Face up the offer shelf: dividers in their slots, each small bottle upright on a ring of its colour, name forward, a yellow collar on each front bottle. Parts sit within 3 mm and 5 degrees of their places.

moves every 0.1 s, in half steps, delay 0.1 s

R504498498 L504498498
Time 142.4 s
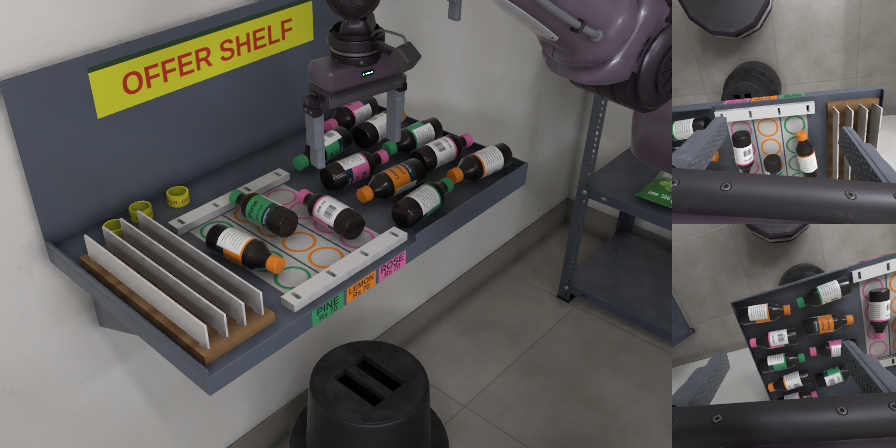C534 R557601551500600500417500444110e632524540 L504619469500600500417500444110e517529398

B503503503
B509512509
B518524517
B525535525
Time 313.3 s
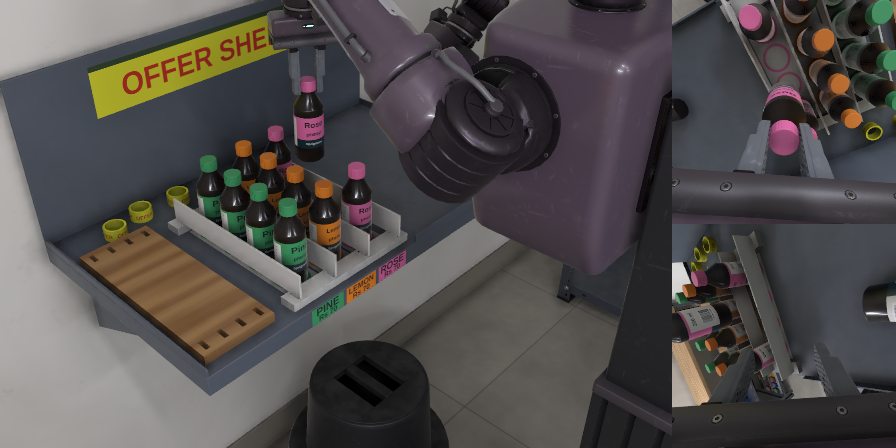C534 R533645563444577468571564529058e645583561 L485629538500600500406500467026e487546462

R538544537486568442500 L485590496500452500500e471558514
R540542537489570445500 L496590495502478499500e476556516
R541540536495572447500 L500570496e482548513
R542540537499576452500 L502542495500500500500
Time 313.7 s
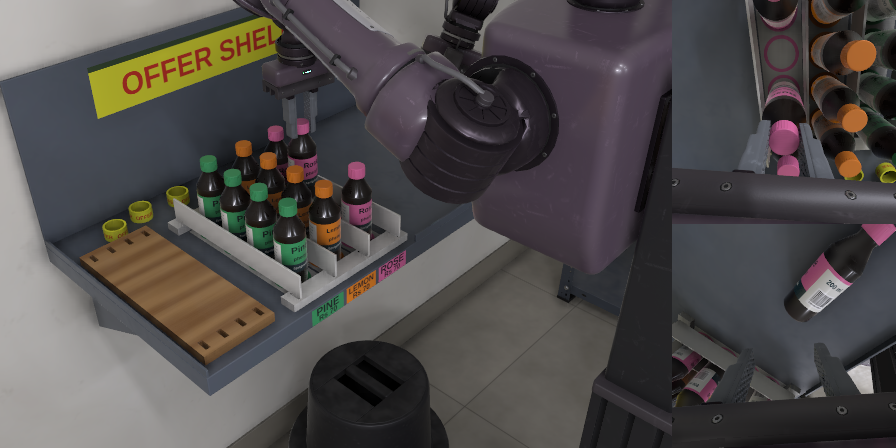C534 R541655572468593482594528479058e636579565 L482649538500600500419500441026e480558464

R540538537505576455500 L502518495
R537536536510572460500
R529528528510558469500
R518516516507538481500e461488506
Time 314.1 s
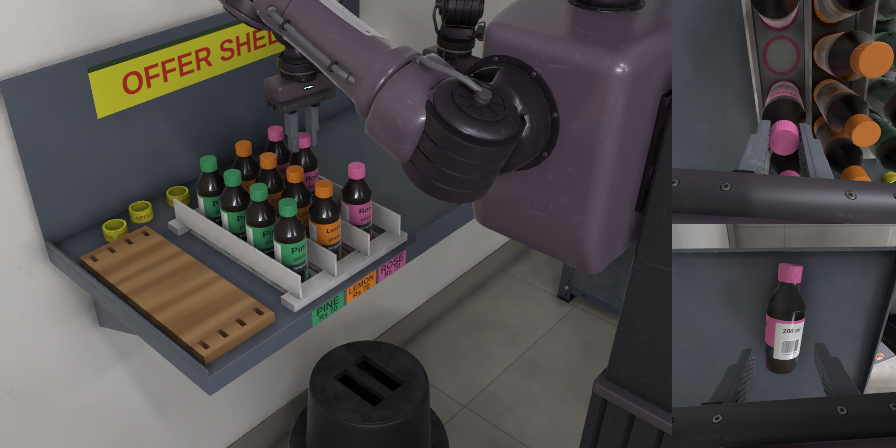C534 R550664581494600497573502431058e625577568 L483653538500600500419500441026e478562465

R511506504505518491500e479484501
R504498500503506496500
hold
hold
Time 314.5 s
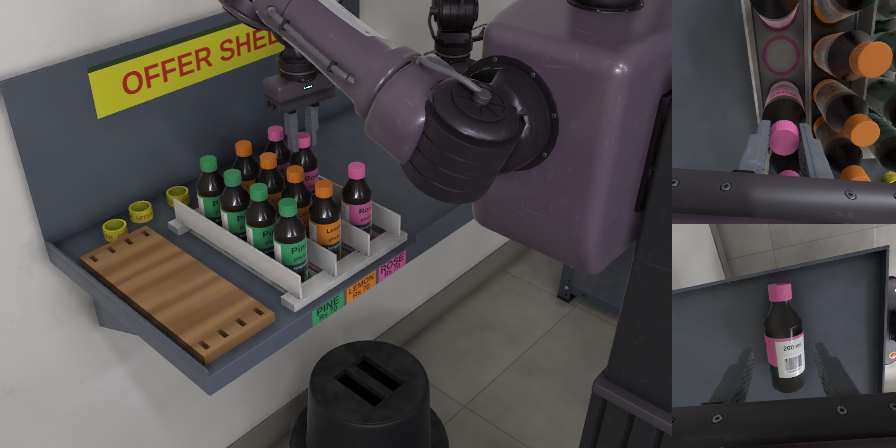C534 R551665582500600500563499422058e621575569 L483653537500600500419500441026e478562465

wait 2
R500498496
hold
L499496498
hold
L500498496
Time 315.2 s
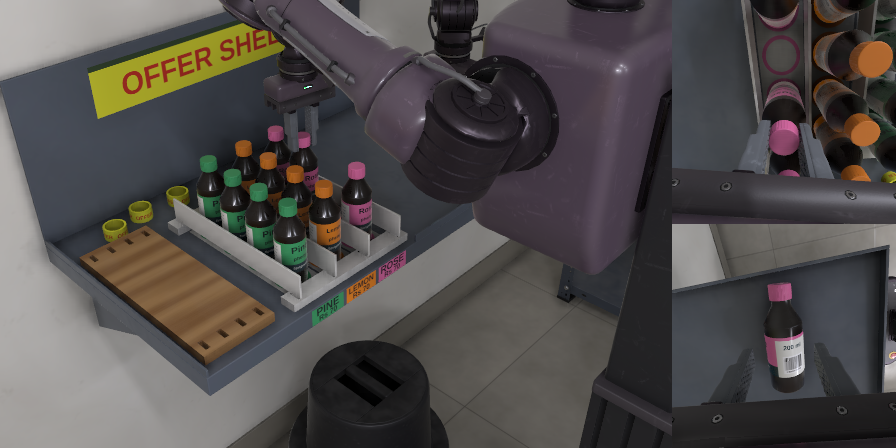C534 R551665582500600499563499422058e621575569 L482653538500600500419500441026e479562465

hold
R500500496
R497506495 L499500498
R495516494 L499504498
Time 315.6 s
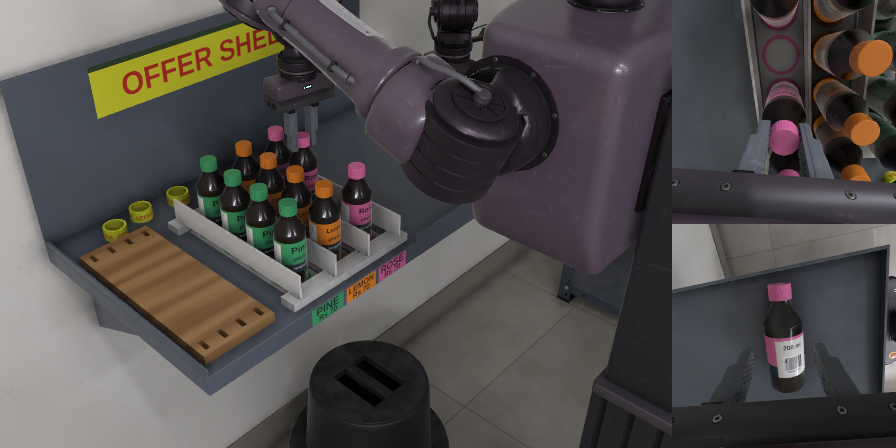C534 R551666582500600499563499422058e621575569 L482653538500600500419500441026e479562465

R491536491 L499508498500498500500
R490552487 L499510498
R489558485 L501508497
R490552487
